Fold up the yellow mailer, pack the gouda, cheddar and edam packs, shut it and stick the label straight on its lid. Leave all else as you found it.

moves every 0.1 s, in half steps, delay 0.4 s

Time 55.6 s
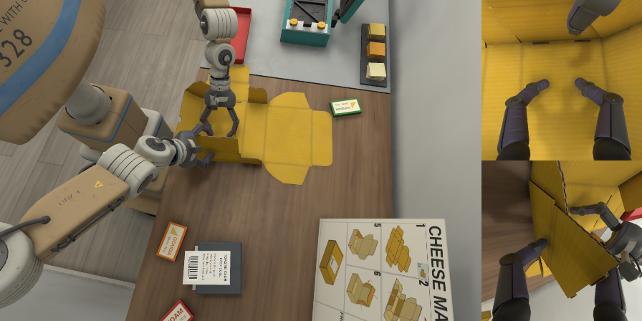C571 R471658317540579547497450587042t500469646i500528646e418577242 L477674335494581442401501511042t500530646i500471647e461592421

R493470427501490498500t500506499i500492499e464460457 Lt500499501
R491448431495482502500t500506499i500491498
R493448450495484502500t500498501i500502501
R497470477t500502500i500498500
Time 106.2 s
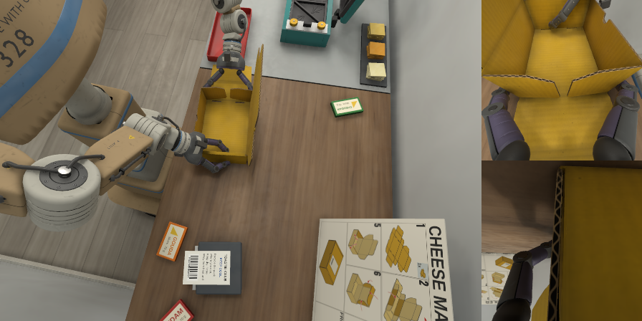C571 R482674312571570494508500600003t500489645i500509645e427588268 L483673365490553416401500511126t500590636i500413638e452597449

R497500501t500513494i500481491 Lt500492504i500510504
R497502501t500511495i500485493 Lt500494503i500506503
R496506500501500498500t500509496i500488495 Lt500496502i500504502
R496508500500500496500t500508497i500490496 Lt500497501i500502501
R496510500498500495500t500507497i500491496 Lt500498501i500502501
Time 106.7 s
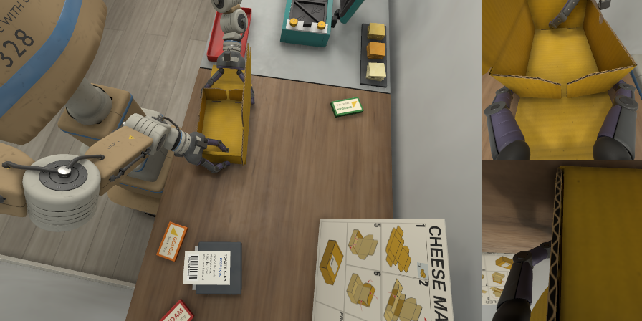C571 R482674312571570494508500600003t500489645i500509645e427588268 L483673365490553416401500511126t500586638i500418641e452597449

R496514500498500495500t500506498i500492497
R496514500499500493500 Lt500494503i500508504
R496516500 Lt500492504i500512505
Rt500506498
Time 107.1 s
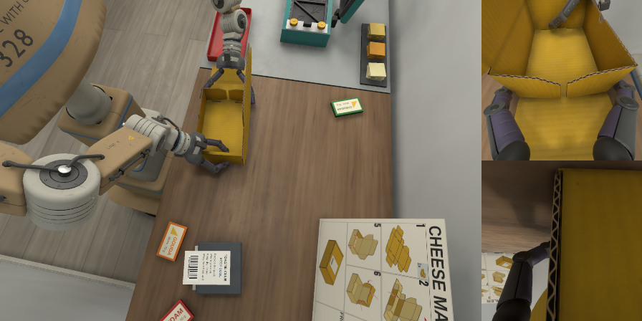C571 R482674312572569494509500600004t500489645i500509645e427588269 L483673365490553416401500511126t500587638i500416640e452597449

R494518499499500493500i500493498 Li500510505
Rt500505498 Lt500492504i500511505
hold
Li500510505
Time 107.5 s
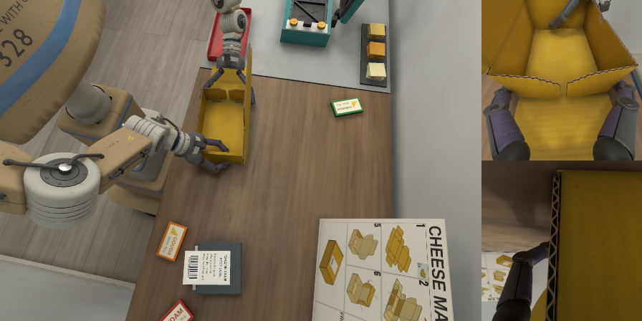C571 R482674312573568494509499600005t500488645i500509645e427588269 L483673365490553416401500511126t500587638i500416640e452597449

Lt500493504i500509504
Lt500494504i500508504
R496512500498500495500t500503499i500497499 Lt500495503i500506503
R497500498499498502500t500501500i500499500 Lt500497502i500503502
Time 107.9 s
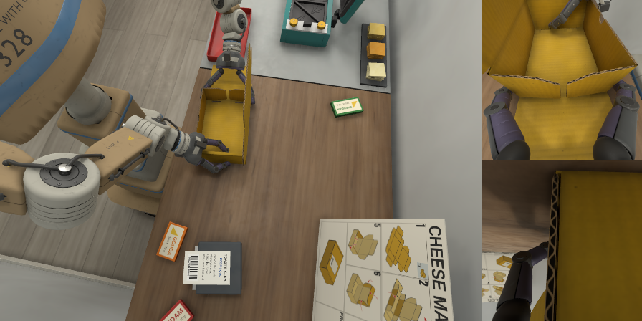C571 R482674312573568494509499600005t500488645i500509645e427589269 L483673365490553416401500511126t500587638i500417640e452597448

R493484487501498507500t500498500i500502500 L497498485t500498501i500501501
R491464467504496509500t500496500i500504500 L496496466t500499500i500501500
R486452451506496510500t500490500i500511500 L493496450i500500499
R485450446508496511500t500491500i500511501e492448433 L491498447t500499500i500499499
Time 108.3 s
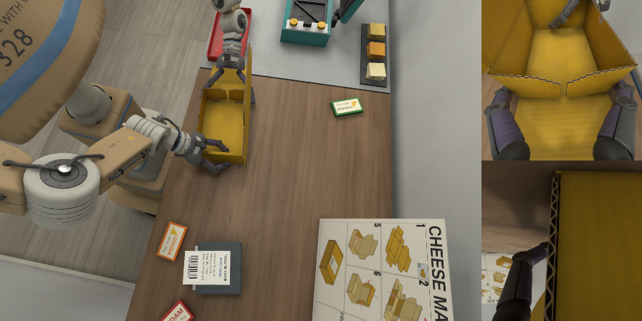C571 R482675312572569494509499600006t500487646i500510645e427589269 L483673365490553416401500511126t500587638i500416640e452597449

R482448446508496514500t500494500 L491498447t500499501i500501501
R480444445510494519500 L493496448t500495503i500508505
R478444446512492520500 L493496448t500490505i500518508
R478442446512492520500 L493498448t500489505i500519507
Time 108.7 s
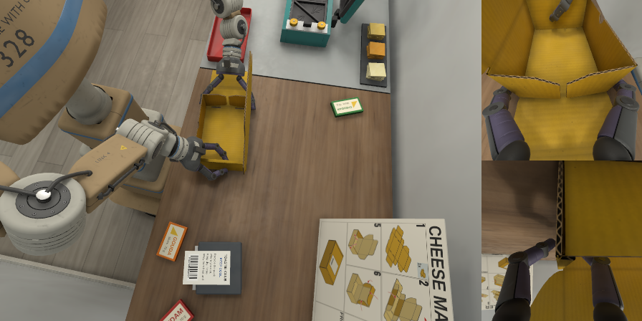C571 R480668305566575498506497600020t500480646i500517646e426584260 L482673357490553416401499511126t500587637i500415639e453598446

R478454465518508521500t500501500i500498500 L493498459t500495503i500508504
R475472495530532528500t500507498i500490497 L494496478t500501500i500497499
R474488522538550530500t500502499i500497499e503494502 L496496495500498500500t500503498i500495497
R473494531541558532500t500507498i500490497e504502505 L496496503t500504496i500494495
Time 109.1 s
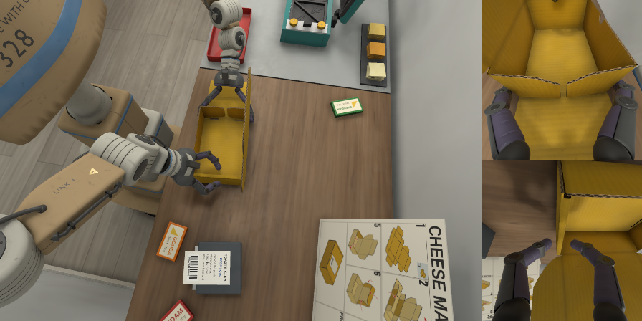C571 R476657294556583507502490599029t500476646i500522646e421572245 L481673346490553416401500511126t500586638i500417640e454600439

R473496531542556531500t500500501i500499501e499510502 L496496503500498500500t500509492i500489493
R472496530542556531500t500506499i500491498 L496496500501498498500t500507494i500490494
R473494528542558531500t500498502i500506503 L496488516
R473494528542556531500i500506502 L498474545498498499500
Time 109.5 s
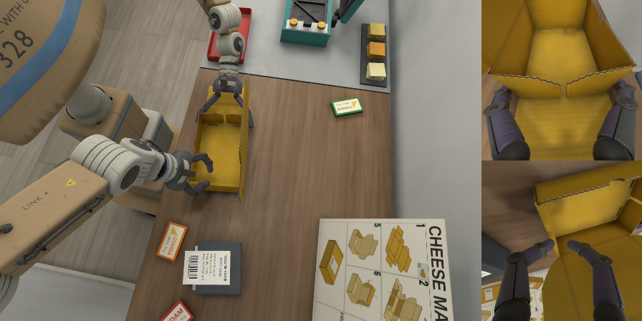C571 R471653294542590515530471591020t500480645i500517645e418567239 L481673342491553416401499510126t500589637i500414639e454601435

R472496530542556531500 L497462563t500490509i500512509
R472498530541554530500 L491454557i500512509e499466559
R474502526537552528500 L486448545499504497500t500488509i500510506e500462553
R477510521533544523500 L481450533502508492500t500486508i500511506
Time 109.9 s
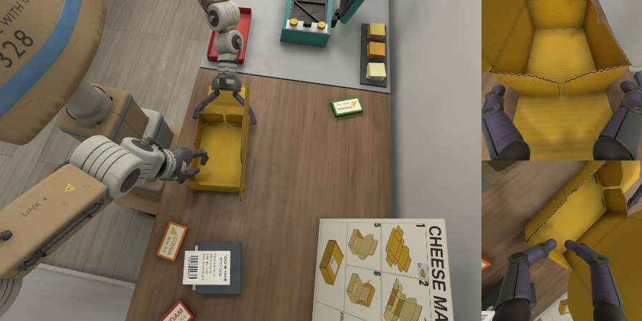C571 R465652300530591528570459558015t500483645i500514646e417569238 L480671345492554416400500509126t500596630i500404633e453601437

R479522518528538520500 L478454527503512486500t500488506i500515506
R482528515523530515500 L478458520503516479500t500490504
R488540509516522512500 L477466517504520472500t500494502i500509503
R493552505509512505500 L474472513504524464500t500496501i500514501
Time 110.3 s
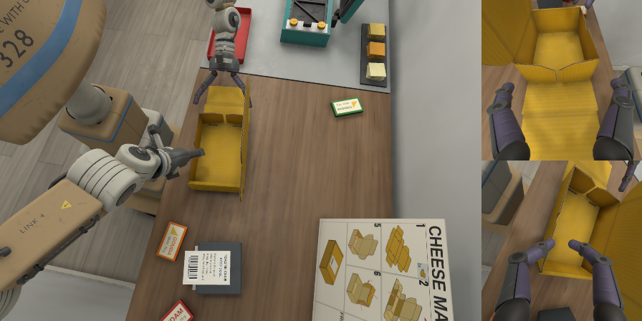C571 R460653307525587543593466515021t500481646i500518647e412576235 L479662356493553416401502510126t500584641i500416641e452595451

R496548503t500506500i500495500e497524510 L471478511505528459500t500496500i500513501
R497524501 L472480509507532456500t500494500i500512500
R498504499t500506500i500495500 L474484510507532456500t500490500i500511500
Rt500506500i500495500 L472484509507532456500t500490500i500511500
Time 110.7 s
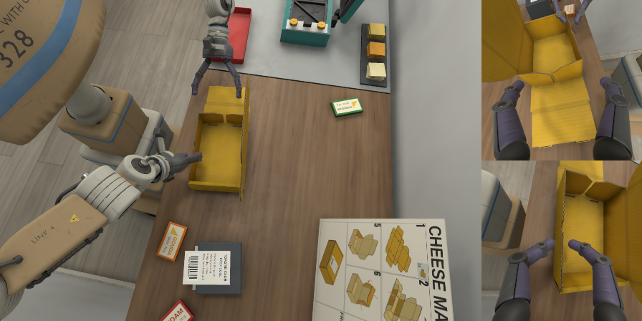C571 R457660310525583550597476492021t500481646i500518647e407584233 L474655360493557418404518521124t500571646i500430646e451588459

Rt500506500i500495500 L470482508508532454500t500492500i500510500
Rt500506500i500495500 L471482507508532454500t500493500i500504500
Rt500502499i500498499 L472482509507530456500t500493500i500503500
Rt500505497i500491496 L472482509507532456500t500492500
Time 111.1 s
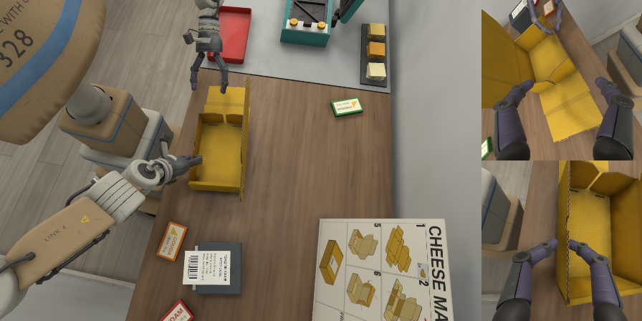C571 R457665310525582551597476491010t500487646i500514647e407587234 L469652362495563422422546543098t500562647i500447647e450584462

R501490498502500505500t500511494i500482491 L470484508507532456500t500501500i500504500
R505478498502500513500t500514492i500478488 L470484508507532456500t500496500i500513499
R514468499503500520500i500480489 L472484509508530454500i500500499e497486510
R519464499501500526500t500514493i500479489 L474486510507528456500i500497500
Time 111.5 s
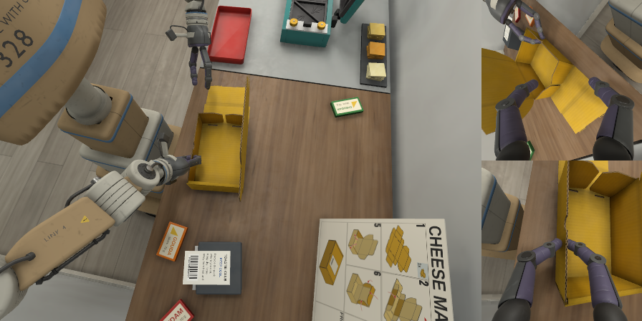C571 R457665310525582551597476491001t500493646i500510647e407587234 L463648364500568427453565560082t500552647i500453647e449580466

R522460498502500529500 L474492510506528460500
R520462497500500528500 L475502511505524466500
R517470498502500522500 L478514511504520472500
R512478500501500514500 L481526513503516479500i500499500
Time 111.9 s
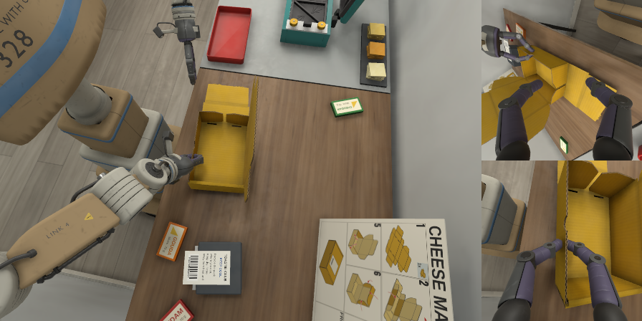C571 R459661310517584552599486491000t500494645i500508645e410584236 L458646366507571430490571570072t500547647i500459646e448578468

R504486500501500507500 L486538513502510485500
L488552514499504493500
L500558512
L520558509503500499500
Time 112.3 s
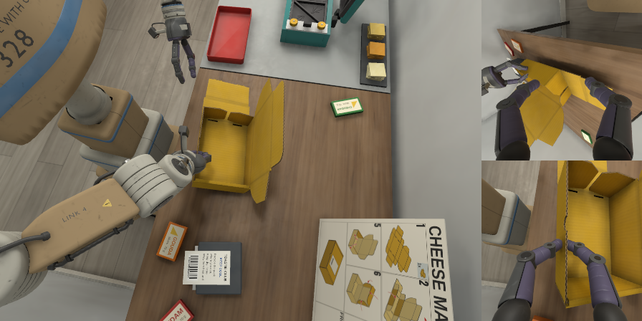C571 R463654309501585553599504491000t500494645i500508646e418578242 L453647369512571431519567572075t500547647i500455647e445579471

L539546504504498500500
L548532500
L552518497
L553508495
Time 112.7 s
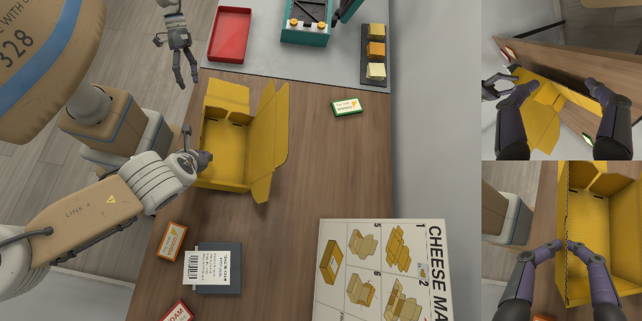C571 R463653309499585553599506491000t500494645i500508646e420577244 L453659372513571430524566571075t500547647i500455647e441584472

R489510499500498491500 L546502496503500499500t500499499i500503500
R475532500499498474500 L524500498505498498500t500493499i500511499e519492483
R465546501497500461500 L507500499505498498500t500496500i500504500
R462548502497502460500 L500500500505498498500t500498500i500502500
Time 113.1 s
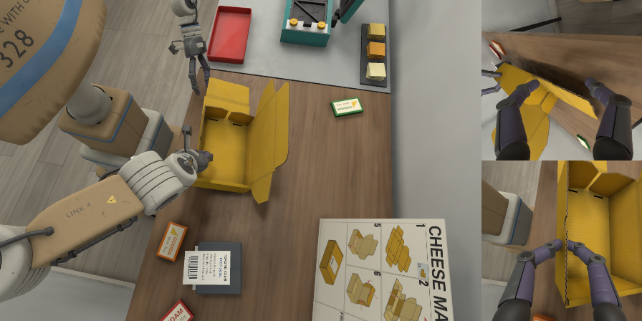C571 R463653309499585553599506491000t500494645i500508646e420577244 L464665372513572432523565572075t500547647i500455647e444587468

R472542500499500469500 L500496500t500496500i500506500
R484536500499500481500 L503490499503500499500t500489499i500516498
R494526499 L505482498
L507474492500500500500t500489498i500516496
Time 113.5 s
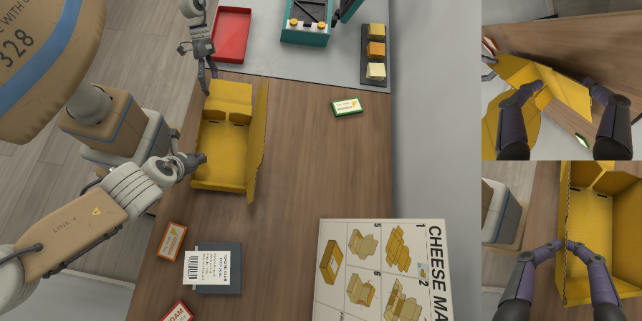C571 R459661310515584552599487492000t500494645i500508645e413582238 L469666371514573434523563574064t500542646i500461646e447586465

L506464485496500500500t500499501i500494502
R498512499 L508458477493502501500t500502501
L507454472493502501500t500500501i500492502
L507452463490502501500
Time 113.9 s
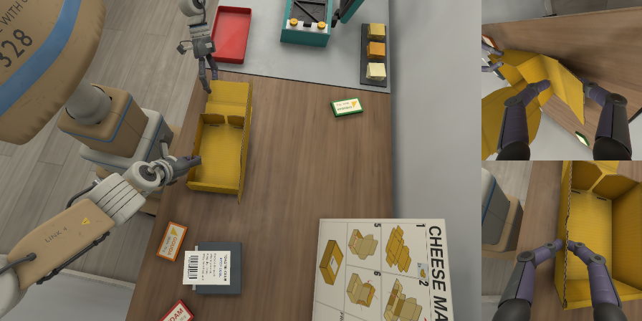C571 R457666310526582552596475492000t500495644i500509645e406588234 L470664371515574435523561575041t500533645i500475645e448585465

L506454457490504501500t500496500
L504458452488504500500
L505462443490502501500t500497500
L503468437
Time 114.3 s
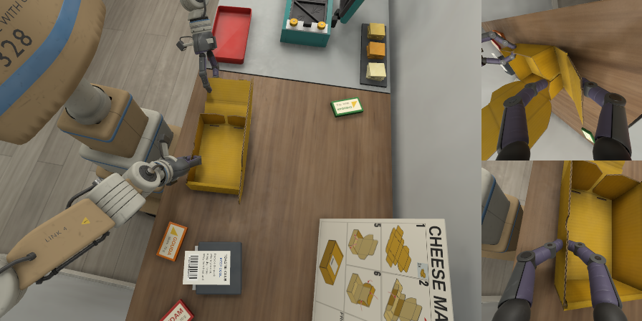C571 R457666310526582552596475492000t500495644i500509645e406589234 L471656366514571431524565572048t500534646i500469646e449583464

L502476432498502499500t500498500
L500484427e533502438
L498490442
L498494471
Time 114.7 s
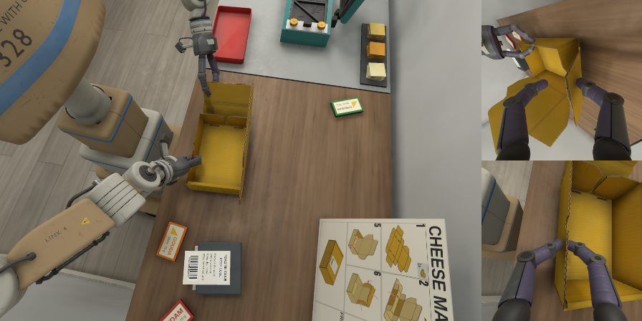C571 R457666310526582552596475492000t500495644i500509645e406589234 L473648355512566426524570567045t500531646i500469646e453582460

hold
L499498502
hold
Lt500500499
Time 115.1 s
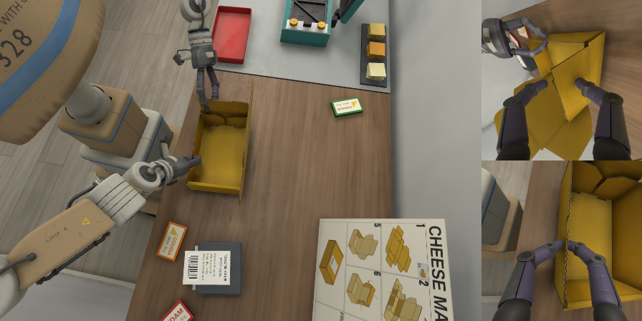C571 R457666310525582552597475492000t500495644i500509645e406589234 L473645343511566426525570567044t500530646i500469646e459582449

Lt500501500
L499500502
hold
hold
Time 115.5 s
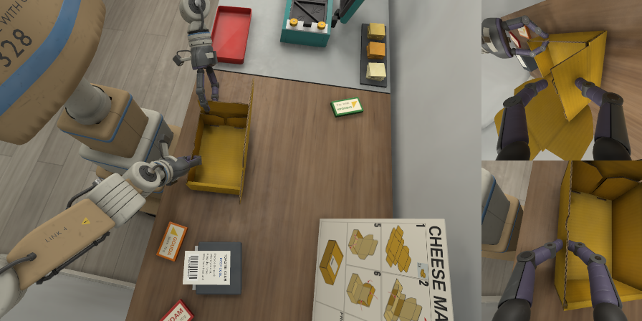C571 R457666310526582552596475492000t500495644i500509645e406589234 L473645343511566426525570567044t500530646i500469646e459583448

hold
L508500527496496500500t500497500i500503500
R496510500 L513504558491492500500t500494499i500508499
L515506587486486501500
R494512499 L514508602484480500500t500494499i500508499
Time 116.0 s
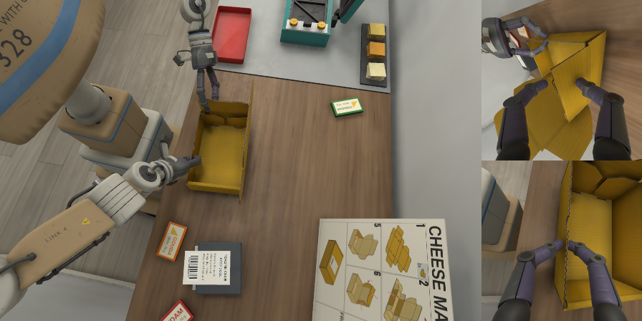C571 R457666310526582552596475492000t500495644i500509645e406589234 L473645343511566426525570567045t500531646i500469646e459583448

L513522615480478498500t500494499i500507499
L509538618479478497500t500493499i500507499
L508554608479480497500t500493499i500508498e439510551
L505560585481484496500t500500502i500499502
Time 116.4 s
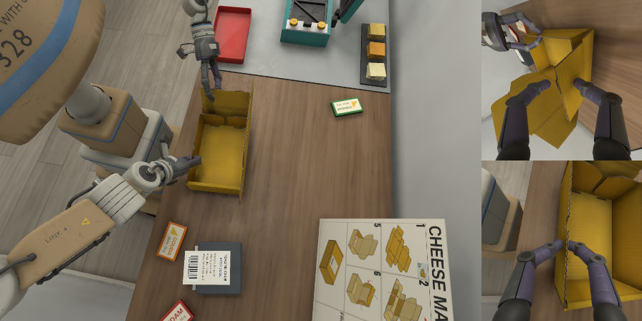C571 R457666310526582552596475491000t500495644i500509645e406589234 L476646353516562423521574564035t500527646i500475646e453584459

L501540547489492496500t500498500i500503500
L497516517t500502501i500496502
hold
Lt500502501
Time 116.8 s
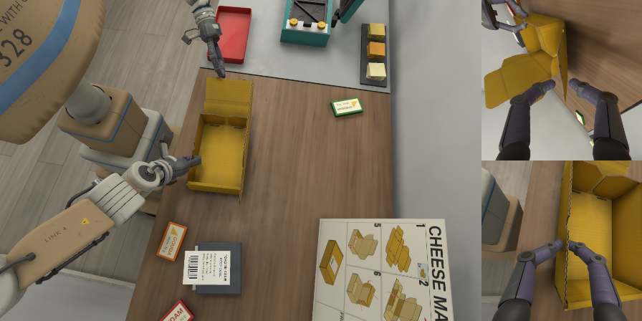C571 R457666310526582552596475491000t500496644i500509645e406589234 L479653377529550418512582555018t500519644i500483644e438585475

hold
hold
L499496497
L497496496
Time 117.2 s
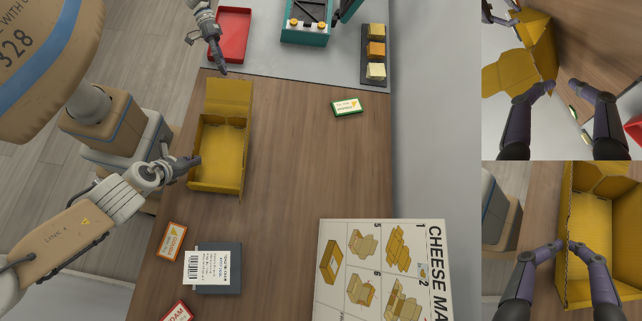C571 R457666310526582552596475491000t500496644i500509645e406589234 L479659383532546417512585551021t500519646i500482646e435587476

hold
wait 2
L498518492
L495536484
L494530462
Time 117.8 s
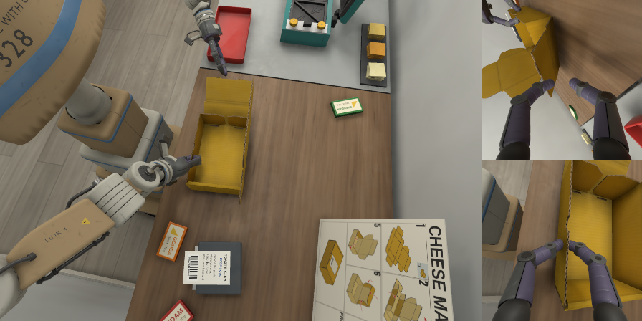C571 R457666310526582552596475491000t500496644i500509645e406589234 L479659383532546417512585551023t500520646i500480646e435587476

L490512444t500501500i500499500
L491492438500504500500
L491478442500512500500t500504500i500496500
L493468443500518500500t500503500
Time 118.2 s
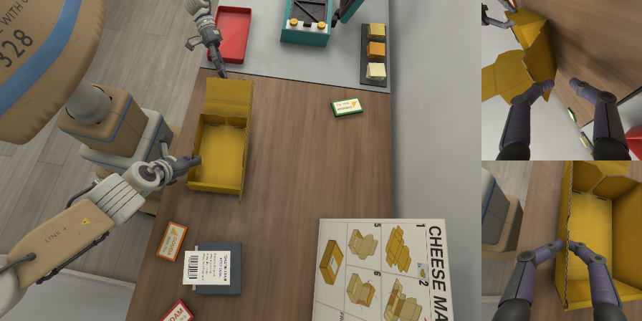C571 R457666310526582552596475491000t500496644i500509645e406589234 L479664381532546417512585551023t500520646i500480646e436590474

L495466444502522501500t500505500i500494500
L499466437502524501500t500503500i500495500e544486463
L499472433504526500500t500504500i500493500
L498480430504528500500i500494500
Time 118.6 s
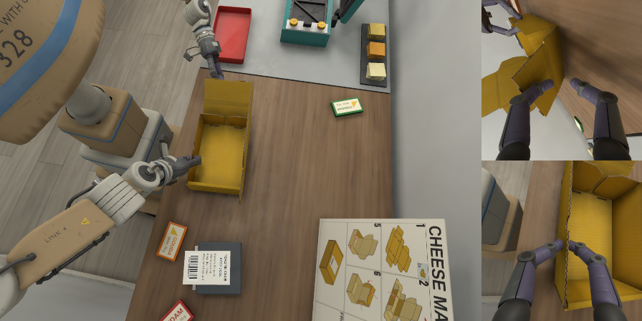C571 R457666310526582552596475491000t500496644i500509645e406589234 L477662368528545415515585550028t500523646i500479646e439594468

L496488434507526499500
L493494450512514495500i500496501
L490498469519500490500i500496501
L492504477525492484500
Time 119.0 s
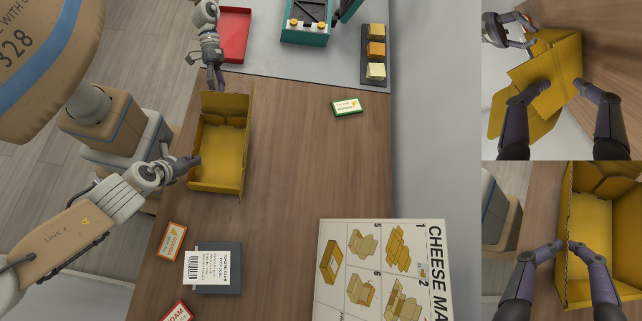C571 R457666310526582552596475491000t500496644i500509645e406589234 L476656355512547413523584548037t500528646i500473646e447592461

L499510477528490479500t500499500i500498501
L505518475534486473500
L509524475541480468500t500501500i500498501e528500431
L514534478547474465500t500501500
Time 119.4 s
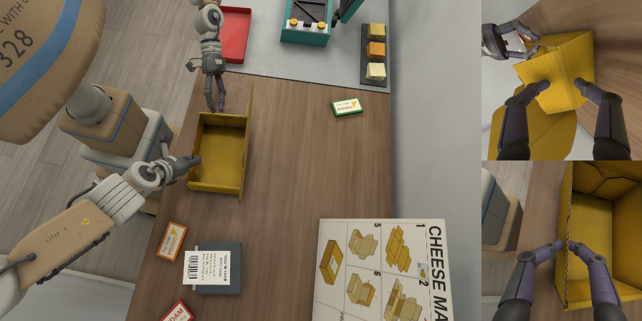C571 R457666310526582552596475491000t500496644i500509645e406589234 L476656346508555417531578555039t500529646i500473646e454591452

L521538480554468461500t500499500
L523542483555464464500t500493498i500510498
L524542486552462469500
L522542489551460478500
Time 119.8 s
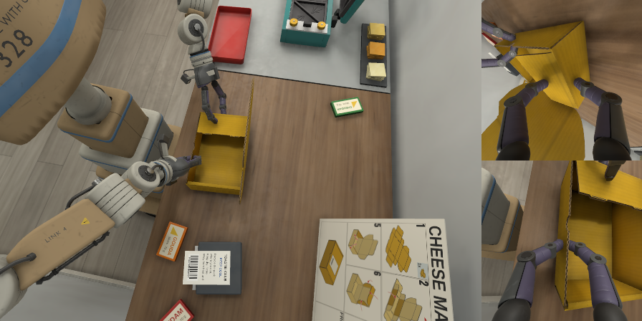C571 R457666310526582552596475491000t500496644i500509645e406589234 L478660342529570435537555575042t500528646i500469647e458590443

R496510500t500511495i500477488 L517542494547462485500t500495499i500507499
L504528500530476492500t500494499i500506499
L499514506513490493500t500491498i500507499
L497504510502498497500t500490498i500507499
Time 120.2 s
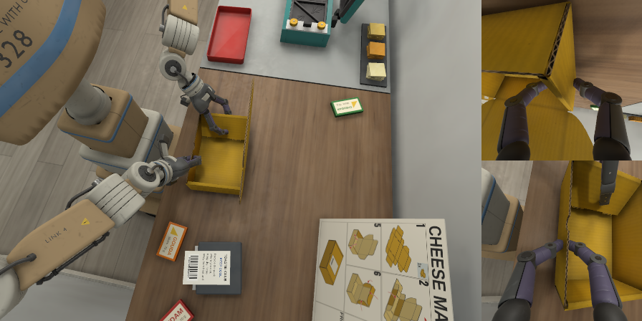C571 R457666310526582552596475491000t500496644i500509645e406589234 L484669339557577473523515596035t500526645i500473646e459596417

L499502511497500501500t500490498i500508499
L498502508496502500500t500490498i500510498
L498502508496502500500t500490497i500513496
L499502511496502500500t500489497i500515496
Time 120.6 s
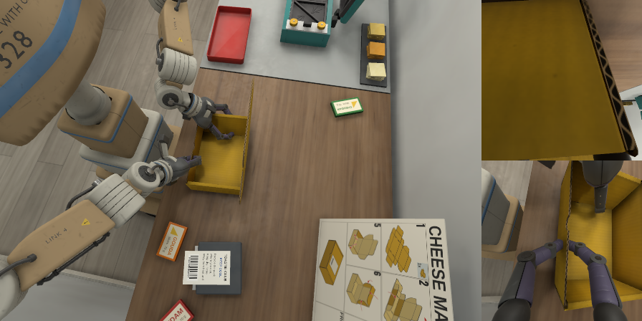C571 R457666310526582552596475491000t500496644i500509645e406589234 L486674339564576496510497599027t500522645i500479645e450603398

L499502511496502503500t500488497i500517495
Lt500488496i500518494
L498502508t500488496i500521493
Lt500487495i500523492
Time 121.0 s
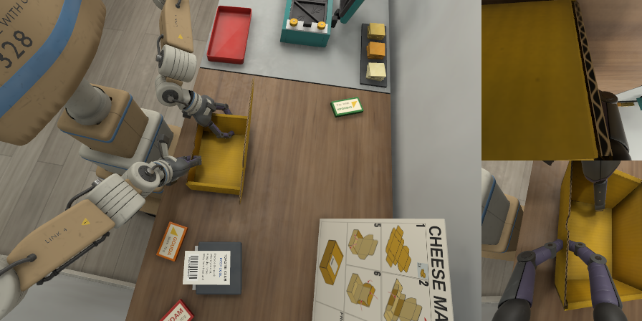C571 R457666310526582552596475491000t500496644i500509645e406589234 L486674340564576493512499599024t500519645i500478645e451603401

L499502506t500486495i500524491
Lt500486494i500525490
hold
Lt500484493i500527488
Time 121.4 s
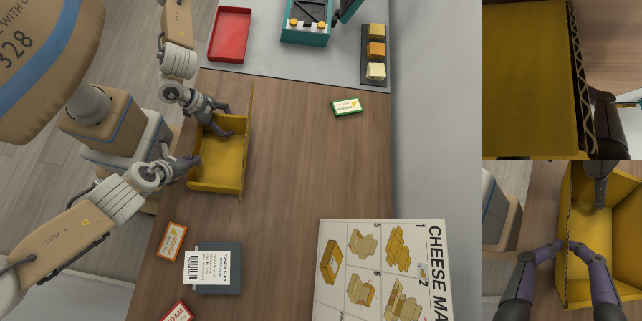C571 R457666310526582552596475491000t500496644i500509645e406589234 L486674340564577491513501599022t500517645i500478646e452603402

hold
Lt500483492i500529487
Lt500481492i500529487
hold
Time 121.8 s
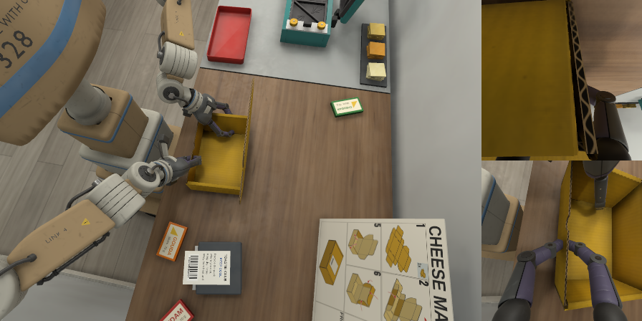C571 R457666310526582552596475491000t500496644i500509645e406589234 L486674340564577491513501599021t500517645i500479646e452603403

Lt500480491i500526487
Lt500480491i500524488
Lt500479490
Lt500478489i500523488
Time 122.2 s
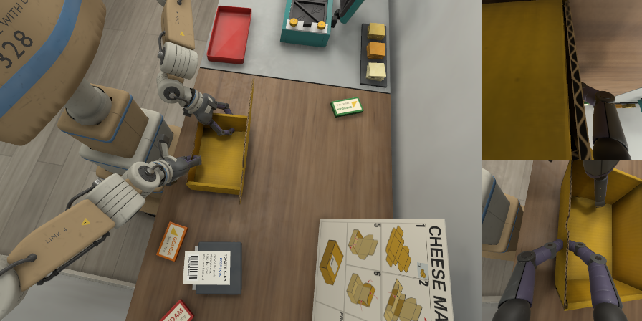C571 R457666310526582552596475491000t500496644i500509645e406589234 L486674341564577491513501599011t500514644i500487644e452603403

L496500500i500524487
L496502503497500501500t500478488i500525485
L498502503t500477487i500527484
L497502505
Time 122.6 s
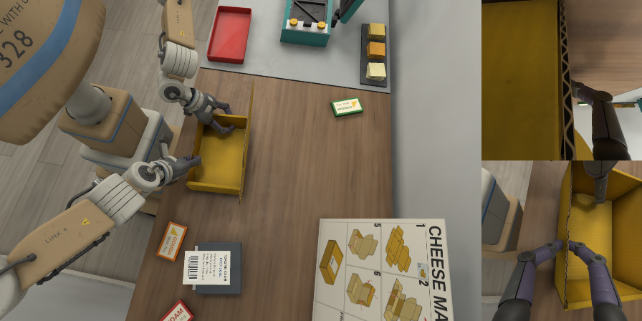C571 R457666310526582552596475491000t500496644i500509645e406589234 L486674342564577492513500599003t500511644i500491643e452603403

Lt500477487i500529483
Lt500476486i500530481
L497502505i500531480
Lt500475485i500532479
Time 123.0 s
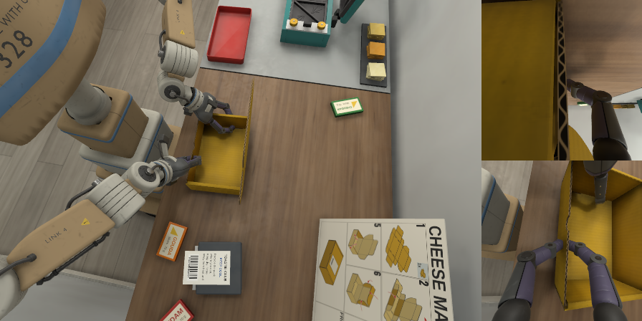C571 R457666310526582552596475491000t500496644i500509645e406589234 L486674342564577491513501599003t500510643i500491643e453602404

Li500533478
Lt500474484i500534477
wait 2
L497502505498498495500
L495500504500498488500
L495500504501498487500
L497498505500498488500
L497498505499498493500
